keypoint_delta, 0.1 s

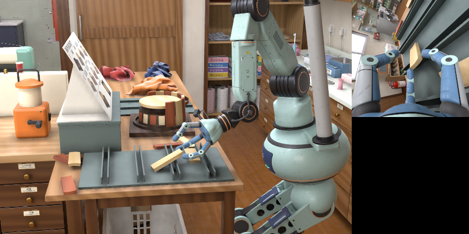R 15 557 1440, -86 40 -31, 38 92 13, 56, tips 0 -36 147, 31 18 147, -31 18 147. Base. Camera 633, 0 30 95, 100 0 0

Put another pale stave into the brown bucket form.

R500503500502504501498496499t500500500i500500500m500500500 B500500500
